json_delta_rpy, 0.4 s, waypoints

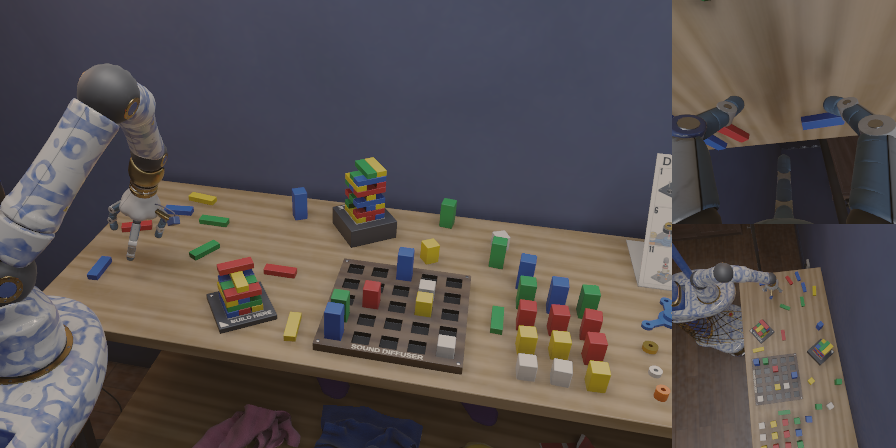R 493 23 57, 7 33 -94, -75 64 17, 99, tips 0 -58 147, 50 29 147, -50 29 147. Base. Camera -642 -711 915, 82 18 -54, 22 -98 0

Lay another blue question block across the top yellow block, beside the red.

{"arm": {"position": {"x": -56.9, "y": 91.8, "z": -15.6}, "rotation": {"roll": -18.7, "pitch": 4.0, "yaw": 13.4}, "thumb": {"thumb_x": 0.0, "thumb_y": -0.2, "thumb_z": 0.0}, "index": {"index_x": 0.5, "index_y": 0.7, "index_z": -0.1}, "middle": {"middle_x": -0.3, "middle_y": 0.1, "middle_z": 0.0}}, "base": {"forward": 0.0, "left": 0.1, "turn_left": 0.0}}
